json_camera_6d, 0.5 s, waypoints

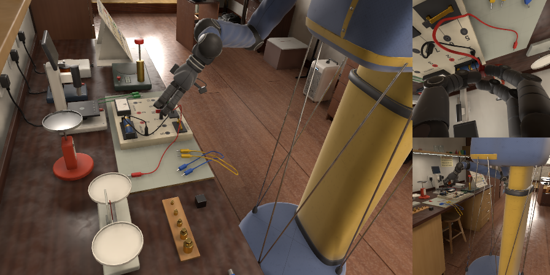R -157 -96 985, -64 72 26, 6 39 -92, 0, tips 0 -11 159, 15 15 162, -15 0 157. Base. Camera 1431, 9 -80 -59
{"arm": {"position": [-0.157, -0.096, 0.985], "rotation": [0.763, 0.577, 0.292, 0.058, 0.388, -0.920], "gripper": 0.000, "thumb": [0.000, -0.011, 0.159], "index": [0.015, 0.015, 0.162], "middle": [-0.015, 0.000, 0.157]}, "base": [0.000, 0.000, 0.000]}

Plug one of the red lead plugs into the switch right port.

{"arm": {"position": [-0.158, -0.095, 0.984], "rotation": [0.762, 0.578, 0.292, 0.059, 0.388, -0.920], "gripper": 0.000, "thumb": [0.000, 0.003, 0.149], "index": [0.015, -0.008, 0.148], "middle": [-0.015, -0.005, 0.153]}, "base": [0.000, 0.000, 0.000]}
